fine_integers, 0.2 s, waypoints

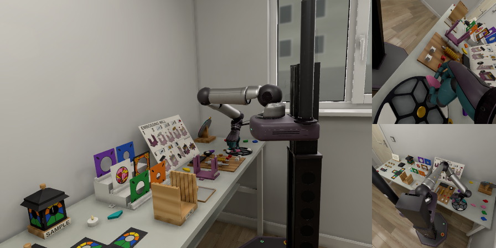R 223 -278 25, -3 -3 -100, 35 94 -4, 14, tips 17 26 107, 17 66 108, 6 45 63, -10 43 56, -22 41 51. Base. Camera 258 1208 485, 18 -97 -18, -98 -17 -6
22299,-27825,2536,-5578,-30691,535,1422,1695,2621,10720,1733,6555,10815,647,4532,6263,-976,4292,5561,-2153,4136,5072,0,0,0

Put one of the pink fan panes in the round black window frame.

22105,-28004,1589,-5433,-30597,754,0,1718,3204,10453,1835,5771,10490,650,4451,6317,-987,4313,5522,-2115,4137,5079,0,-17,0
